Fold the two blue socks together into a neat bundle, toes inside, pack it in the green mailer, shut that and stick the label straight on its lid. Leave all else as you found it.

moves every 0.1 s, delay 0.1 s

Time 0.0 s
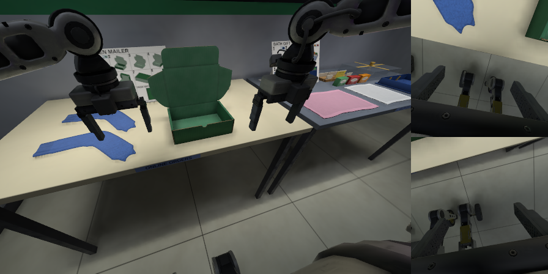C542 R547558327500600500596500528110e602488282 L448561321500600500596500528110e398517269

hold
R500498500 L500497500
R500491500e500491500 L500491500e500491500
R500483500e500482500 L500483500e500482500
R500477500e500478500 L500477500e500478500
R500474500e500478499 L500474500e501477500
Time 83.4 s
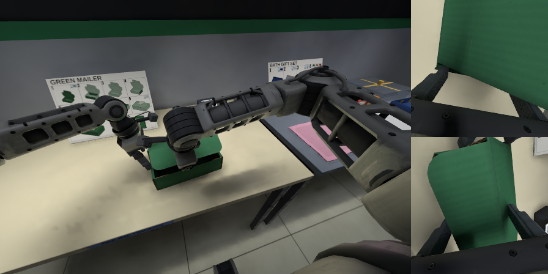C542 R481585324481586547469449580090e559531321 L448600334517598507536500407099e398539271

R502485495
hold
hold
R499501500
R499499500499500499497
R498490504496500498500
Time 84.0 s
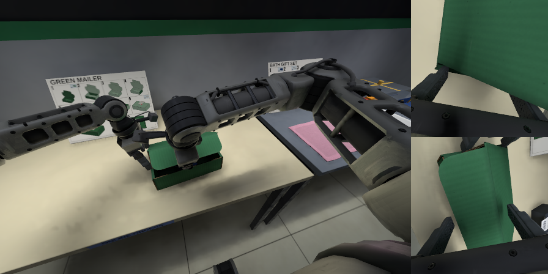C542 R482579322482586547469450581090e560528321 L448600334517598507536500407099e398539271

R497482508494500498497
R495486514494500498500
R493496519495500498495
R493506516497500499500
R496512510498500499491
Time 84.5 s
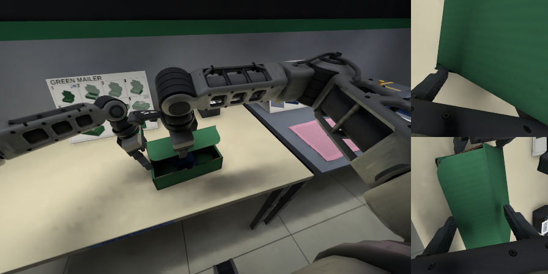C542 R480574327485591539467459585079e559526321 L448600334517598507536500407099e398539271

R498513506499500499500
R498514506499500500490 L501506498
R497515506499501500490
R497516506499501500490
R498516506499501500500
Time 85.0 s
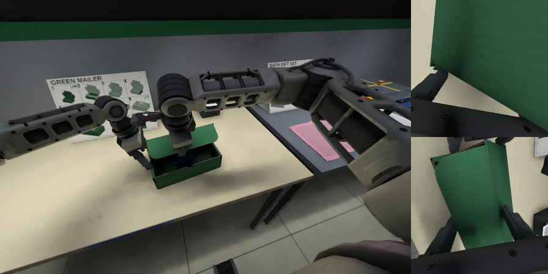C542 R479578330485591539466458584073e558528321 L447600334516598507537500407099e398540271

R499515506498501500500
R499514505498501500500
R498513505499501500500
R498511505501501501500
R498511506503501501500
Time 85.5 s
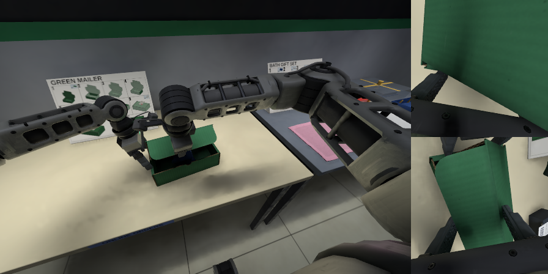C542 R478580332482588545467452581073e558530322 L447600334516598507537500407099e398539271

R499510504504501501500
R500510502503501501500
R501511500502501501500
R501513498502501501500
R502515498502501501500
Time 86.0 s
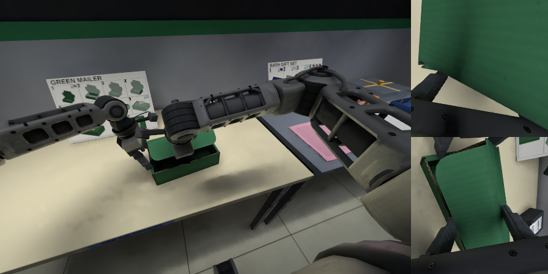C542 R478582333478580555470440574072e559532321 L448600334516598507537501407099e398539271

R502515497503501501500e499506500
R502516497503501501500e498506500
R502516497503501501500e498508500
R502515498503501501500e498508500
R501514498503501501500
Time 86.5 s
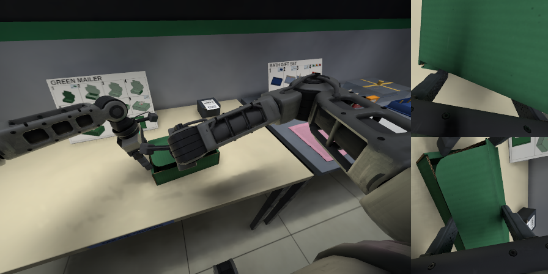C542 R478587331474572565473430566072e559535321 L448600334516598507537501407099e398539271

R501515498503501501500
R501515498503501501500
R502515498503501501500
R501513498503501501500
R501510499
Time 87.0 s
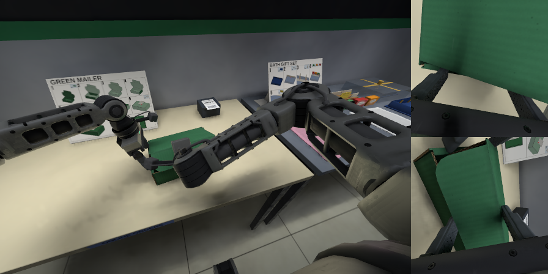C542 R479591330471562573477421557071e558539321 L448600334516598507536501407099e398539271

R501507500498501499500
hold
hold
R501505500497501499511
R501504499497501499525
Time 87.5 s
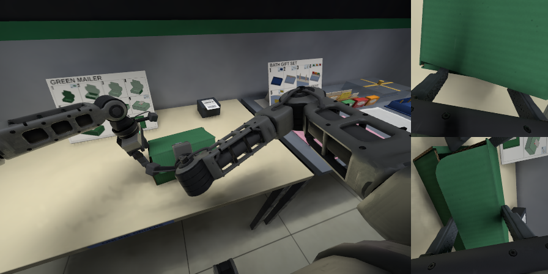C542 R479593329470559575478419555074e557541321 L448600334516598507536501407099e398539271

R501500498496500499500
R502497496494499498510
R503497496490499496500
R503498495486499494500
R502498496485499494500
